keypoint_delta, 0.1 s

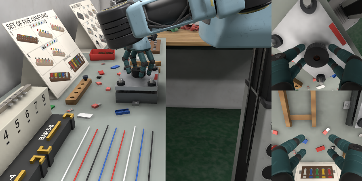R -65 264 1151, 1 100 0, -10 0 -99, 50, tips 19 -33 131, 19 33 131, -19 33 131, -19 -33 131. L 4 310 922, -1 100 -1, 68 0 -73, 49, tips 19 33 131, 19 -32 131, -19 -32 131, -19 32 131. Base. Camera 392, -1 39 92, 100 2 0

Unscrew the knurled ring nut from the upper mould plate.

R500500500500500505499500496t500500500i500501500m500500500r500499500 L499500500461500478542500523t500500499i500500500m500500500r500500500 B500500500
